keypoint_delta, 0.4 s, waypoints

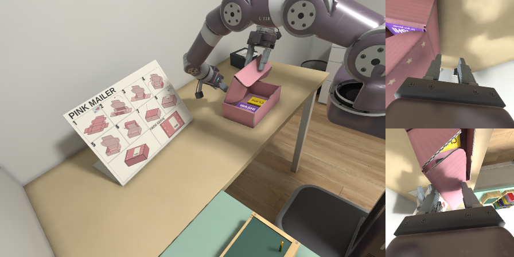R 190 408 842, -34 88 -34, 72 1 -70, 55. L 49 494 857, 45 77 46, -73 1 69, 40. Base. Camera 605, -10 64 77, 99 15 0

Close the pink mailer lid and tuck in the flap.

R519528482491497508498503501 L557521542481519480481520480 B500500500
